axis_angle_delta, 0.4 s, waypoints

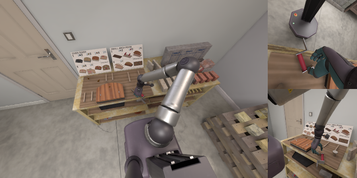R 488 -21 883, 52 -16 -84, -74 40 -54, 30, tips 15 27 123, 21 71 125, 4 73 125, -12 74 122, -28 77 109. Base. Camera 12 139 1681, 55 -11 -83, -20 -98 0

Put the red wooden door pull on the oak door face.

position: 1.0 -1.9 -1.1; rotation: 0.48 0.65 -0.58 36.2; gripper: 3.9; thumb: 0.0 -0.7 0.1; index: 0.0 0.3 0.1; middle: 0.0 0.0 0.0; ring: 0.0 0.1 0.0; little: 0.0 0.0 0.0
base: 0.1 0.0 0.0
